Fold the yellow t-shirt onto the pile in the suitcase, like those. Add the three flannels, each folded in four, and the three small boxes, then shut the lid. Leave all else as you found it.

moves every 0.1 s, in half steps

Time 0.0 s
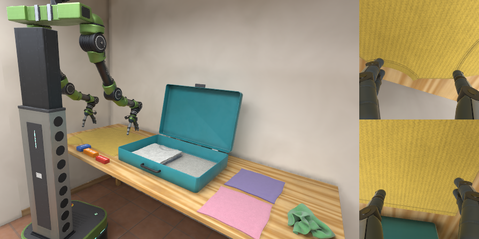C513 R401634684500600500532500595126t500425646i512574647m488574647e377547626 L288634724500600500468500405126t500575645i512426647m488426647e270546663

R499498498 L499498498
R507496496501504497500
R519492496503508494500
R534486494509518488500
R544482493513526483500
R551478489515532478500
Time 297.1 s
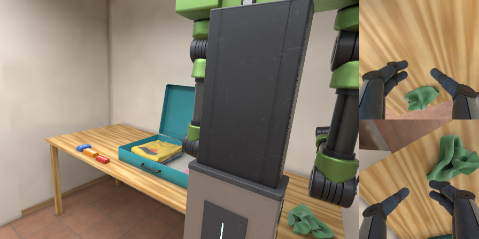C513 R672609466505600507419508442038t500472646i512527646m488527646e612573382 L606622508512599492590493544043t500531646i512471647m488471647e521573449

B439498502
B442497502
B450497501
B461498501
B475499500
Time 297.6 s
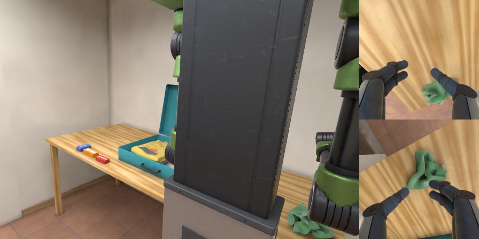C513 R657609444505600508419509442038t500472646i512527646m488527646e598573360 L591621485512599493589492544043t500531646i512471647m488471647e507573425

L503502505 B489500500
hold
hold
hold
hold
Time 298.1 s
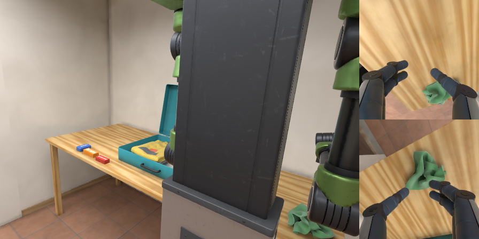C513 R657609445504600507419508441038t500472646i512527646m488527646e596573357 L591622486512599492589493544043t500531646i512471647m488471647e505573423

hold
hold
hold
hold
hold
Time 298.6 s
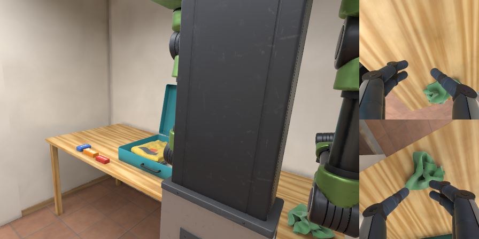C513 R657609444505600507419508442038t500472646i512527646m488527646e596573357 L591621485512599492589493544043t500531646i512471647m488471647e505573423

R500512516498498501500t500499500m500501500
R502524531495494503500i500501500
R503540549492490507500t500499500m500501500
R505550564491488508500t500498500i500502500m500502500
R507558575489486509500
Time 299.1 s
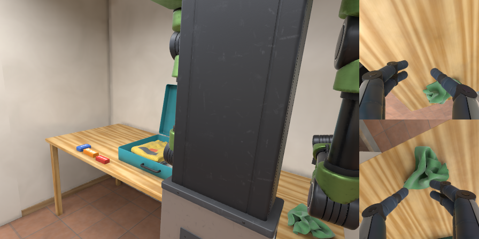C513 R658616452501600503422503437041t500470646i512528646m488528647e600573364 L591621485512599492589493544043t500531646i512471647m488471647e505573423

R508562581487484510500t500498500i500502500m500502500
R508562581487484510500
R508562577489484509500
R504562567491486508500
R504562555494490506500
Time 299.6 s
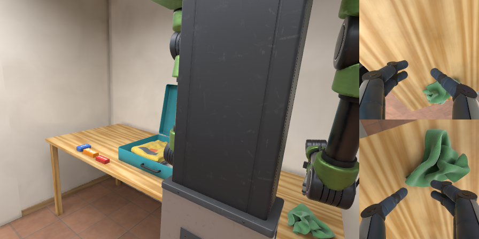C513 R659628467495600494429492430044t500469646i512530646m488530647e608572380 L591621485512599492589493544043t500531646i512471647m488471647e505573423

R505560544
R504556535
R503550526
R502542520
R500528512
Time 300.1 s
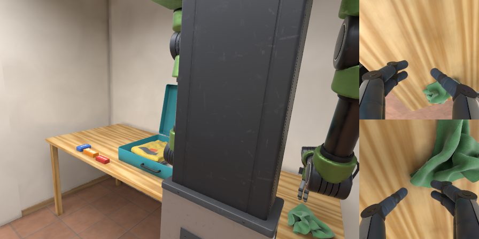C513 R660639473494600493430491429044t500469646i512530646m488530647e612570388 L591621485512599492589493544043t500531646i512471647m488471647e505573423

hold
hold
R499502498
hold
hold
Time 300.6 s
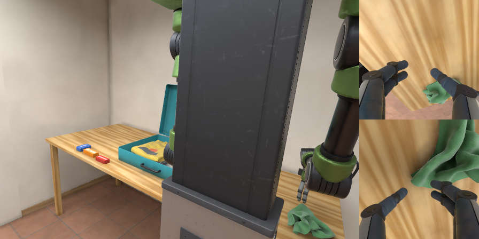C513 R660640474494600494430491429044t500469646i512530646m488530647e612569388 L591621485512599492589493544043t500531646i512471647m488471647e505573423

R501516495500496500500
R503532494500492500500
R504544491500488500500
R505546493500488500500
R503542494
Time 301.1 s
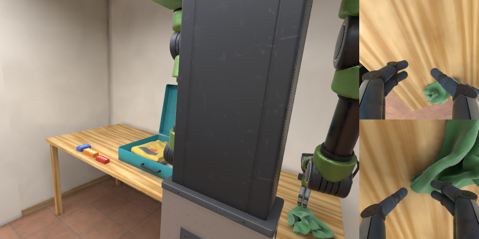C513 R661647473494600493435491425044t500469646i512530646m488530647e613569389 L591621485512599492589493544043t500531646i512471647m488471647e505573423

R502536496
R501532497
R499528498
R498526497
R499522498
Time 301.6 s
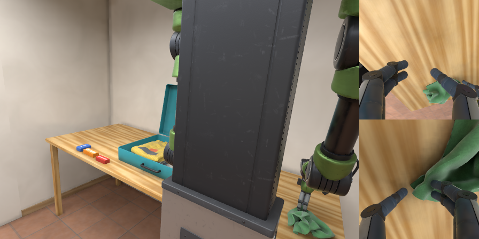C513 R661653472494600493436491424044t500469646i512530646m488530647e614568391 L591621485512599492589493544043t500531646i512471647m488471647e505573423

R499520498
R499516498
R499512498
Ri500499501
hold
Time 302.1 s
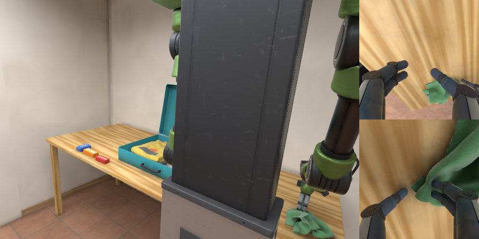C513 R661655473495600493435491424044t500470645i512531646m488530647e615568392 L591621485512599492589493544043t500531646i512471647m488471647e505573423

hold
Ri500498501m500499500
Rt500501500i500496501m500497500
R496508493t500504500i500497500
R492508491t500511497i500492498m500491498
R490508487t500520493i500484496m500484496
R490508487t500521492i500481496m500482495
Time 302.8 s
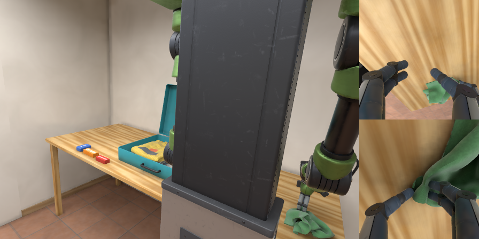C513 R660655472494600493435490424019t500485641i512522644m488520644e614568391 L591621485512599492589493544043t500531646i512471647m488471647e505573423

R491506489t500524489i500477494m500478493
R491504489t500516494
R490504487t500509498i500489498m500489497
R490504487t500506500i500492500m500492499
R490504487t500505499
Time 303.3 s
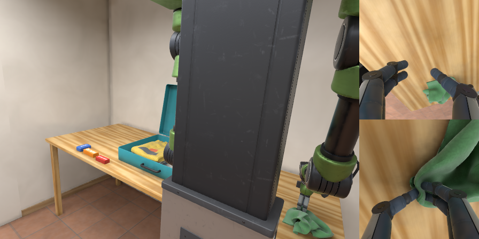C513 R659655470495600493435491424002t500493640i512511643m488512644e613569389 L591621485512599492589493544043t500531646i512471647m488471647e505573423

R489506485t500507498i500493498m500491497
R489506485i500493498m500491497
R490506487t500510496i500491497m500489496
R491506489t500515493i500487496m500485494
R492506491t500518491i500485494m500483492
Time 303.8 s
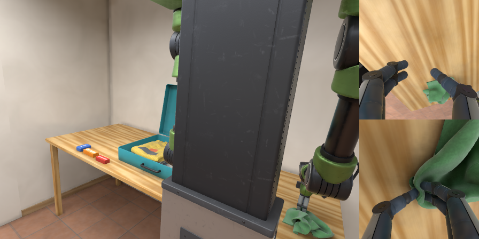C513 R658655469495600493435492424001t500493640i512510643m488511645e612570387 L591621485512599492589493544043t500531646i512471647m488471647e505573423

Rt500520489i500484493m500481491
Ri500483493
Rt500520489
R496504493m500481491
Ri500483492
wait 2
R495494496 L497498499
R495484496 L495496503
